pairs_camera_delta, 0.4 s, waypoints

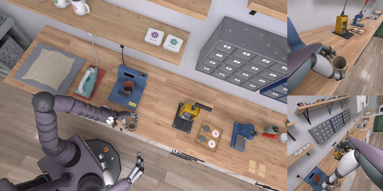R -86 222 602, -5 -59 81, 100 2 7, 114, tips 15 -24 137, 21 109 141, 4 109 141, -13 110 136, -28 111 118. L -98 219 1221, 31 72 63, -78 57 -27, 67, tips 19 -12 144, 25 -91 144, 4 -96 140, -13 -97 136, -27 -99 121. Camera 1302, 9 -33 -94

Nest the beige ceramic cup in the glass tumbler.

R: position x=+0 y=+0 z=+0 | L: position x=-1 y=+1 z=+2 rotation rx=-0.1 ry=-0.3 rz=+0.2 grip=+22 thumb thumb_x=-4 thumb_y=+24 thumb_z=-4 index index_x=-3 index_y=-5 index_z=-3 middle middle_x=+0 middle_y=-1 middle_z=+0 ring ring_x=+0 ring_y=+0 ring_z=+0 little little_x=+0 little_y=+0 little_z=+0
